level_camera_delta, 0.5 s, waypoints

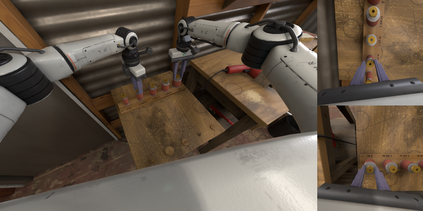R 118 430 524, 0 100 0, -95 0 -31, 34. L -112 429 408, 0 100 0, 62 0 -78, 34. Base. Head -12 55. Camera 1278, 0 82 57, 100 0 0

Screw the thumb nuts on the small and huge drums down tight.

R500500500500532500479 L500500500500533500480 B500500500 E499500
